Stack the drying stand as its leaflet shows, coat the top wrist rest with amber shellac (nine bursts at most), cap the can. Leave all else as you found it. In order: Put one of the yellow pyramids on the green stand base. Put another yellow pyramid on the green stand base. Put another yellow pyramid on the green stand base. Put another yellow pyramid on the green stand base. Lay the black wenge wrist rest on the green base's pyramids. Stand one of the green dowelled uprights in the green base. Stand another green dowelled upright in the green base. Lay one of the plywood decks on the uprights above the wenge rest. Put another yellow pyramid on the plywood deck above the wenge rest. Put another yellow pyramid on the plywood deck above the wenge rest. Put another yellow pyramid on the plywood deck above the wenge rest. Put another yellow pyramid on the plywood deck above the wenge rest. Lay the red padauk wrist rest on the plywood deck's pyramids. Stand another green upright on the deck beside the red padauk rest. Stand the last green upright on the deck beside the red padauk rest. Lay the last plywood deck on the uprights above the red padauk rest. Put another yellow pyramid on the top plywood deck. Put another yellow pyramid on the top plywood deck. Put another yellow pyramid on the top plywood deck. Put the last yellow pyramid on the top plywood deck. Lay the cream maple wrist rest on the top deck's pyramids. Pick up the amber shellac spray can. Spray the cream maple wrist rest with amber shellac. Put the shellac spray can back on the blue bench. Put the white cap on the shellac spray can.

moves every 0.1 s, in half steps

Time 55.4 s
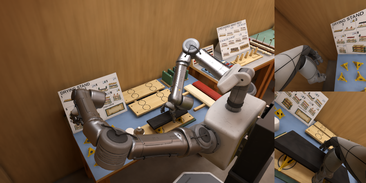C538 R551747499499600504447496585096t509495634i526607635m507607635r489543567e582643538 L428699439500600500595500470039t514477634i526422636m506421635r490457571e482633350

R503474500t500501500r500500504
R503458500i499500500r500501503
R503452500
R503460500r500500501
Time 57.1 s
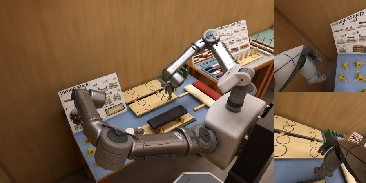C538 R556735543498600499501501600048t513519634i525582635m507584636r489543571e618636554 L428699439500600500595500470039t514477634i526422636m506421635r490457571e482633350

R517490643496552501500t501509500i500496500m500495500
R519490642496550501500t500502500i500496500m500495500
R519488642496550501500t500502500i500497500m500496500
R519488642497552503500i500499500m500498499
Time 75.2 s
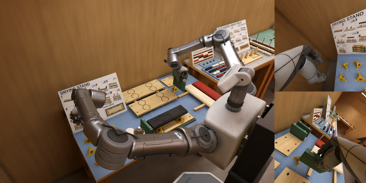C538 R582729577500600502584499554012t516536634i526564635m506564635r489546560e634636557 L428699439500600500595500470039t514477634i526422636m506421635r490457571e482633350

R518506364497502497500t502525490
R516506366t502525490
R515506364t502525490e456492490
R515508364t502525490
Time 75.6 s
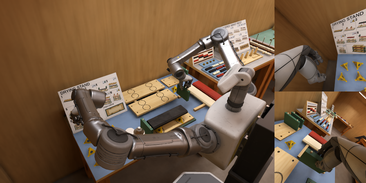C538 R585730549501600502584498554012t516536634i526564635m506564635r489546560e629634556 L428699439500600500595500470039t514477634i526422636m506421635r490457571e482633350

R515512370499500499500t502525490
R515518381t502525490
R512526407t502525490
R510532439t501525490
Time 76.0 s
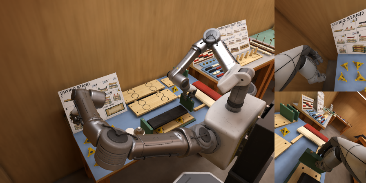C538 R587734526501600503584497554012t516536634i526564635m506564635r489546560e616635553 L428699439500600500595500470039t514477634i526422636m506421635r490457571e482633350

R506526469t501525490
Rt501525490
R503502497t501525490
R501500499499500499500t501525490
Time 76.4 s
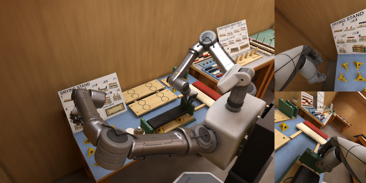C538 R588737522502600502584498554012t516536634i526564635m506564635r489546560e612638553 L428699439500600500595500470039t514477634i526422636m506421635r490457571e482633350

Rt501525490
R501498499t501525491
R503500500499500501500t501525491
R503502500t501525491e500500500
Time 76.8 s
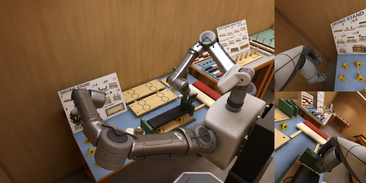C538 R588737521502600501584497554012t516536634i526564635m506564635r489546560e611638553 L428699439500600500595500470039t514477634i526422636m506421635r490457571e482633350

R501506499497500503500t501525490e499500499
R501508499t501526490
R503512500t501526490
R503512500t501525490
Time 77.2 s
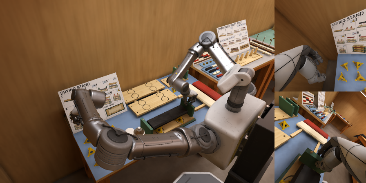C538 R588739521501600500584499554012t516536634i526564635m506564635r489546560e611639553 L428699439500600500595500470039t514477634i526422636m506421635r490457571e482633350

R503512500t501525490
R503512500t501525490
R503510500t501525490
Rt501525490
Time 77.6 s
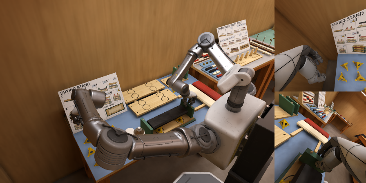C538 R588742521501600500584499554012t516536634i526564635m506564635r489546560e610641553 L428699439500600500595500470039t514477634i526422636m506421635r490457571e482633350

Rt501525491
Rt501525491
Rt500525491
R501500499t500513496i499493498m500494497
Rt500501500i500501500m500500501
Rt500499500m500501500
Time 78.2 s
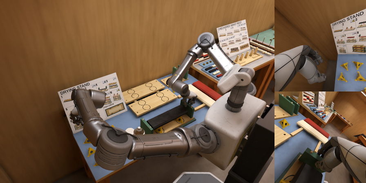C538 R587742521501600500584499554014t516535634i526565636m506565635r489546560e610641553 L428699439500600500595500470039t514477634i526422636m506421635r490457571e482633350

Ri500501500
Rt500500499m500501499
Rt500500499i500501500
Rt499496500i500505500m500505500r500500501
Rt499492500i500509499m500507500r500498505
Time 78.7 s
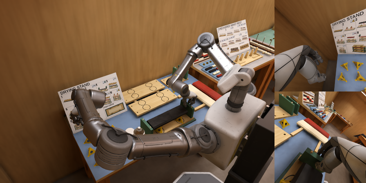C538 R587742521501600500584499554019t516532634i526567636m506567635r489546560e610641553 L428699439500600500595500470039t514477634i526422636m506421635r490457571e482633350

Rt499494500i499507500r500499506
Rt500498500i499503500r500499506
Rr500499506
hold
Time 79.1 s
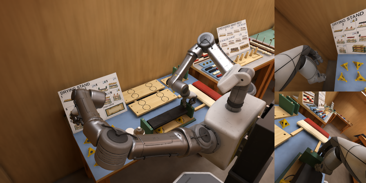C538 R587742521501600500584499554030t515527634i525574635m506573635r489544568e610641553 L428699439500600500595500470039t514477634i526422636m506421635r490457571e482633350

R503488500r500499503
R503468500
R497452503500496500500r500500501
R486444508500486500500
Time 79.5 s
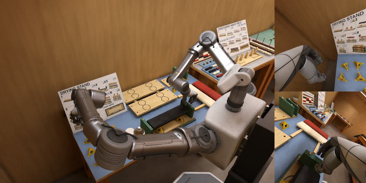C538 R587737521501600500584499555030t515528634i525574635m506573635r489543571e612637553 L428699439500600500595500470039t514477634i526422636m506421635r490457571e482633350

R465454518500470500500
R440472531501450501500
R422490540503436500500e477484483
R413498543503430500500e477488486
